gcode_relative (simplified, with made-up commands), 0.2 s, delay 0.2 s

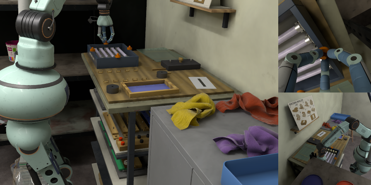R 374 464 90, 4 0 -100, 86 50 3, 12, tips 0 -12 146, 10 9 147, -14 9 147. Base. Camera -3 -1356 495, 29 88 -37, 95 -30 3

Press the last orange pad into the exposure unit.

G91 G1 X0.4 Y-0.8 Z12.5 A0.0 B0.0 C0.0 S20.9
M100 (thumb) 0.0 -31.2 12.5
M100 (index) 33.5 19.3 20.4
M100 (middle) -33.0 18.9 19.5
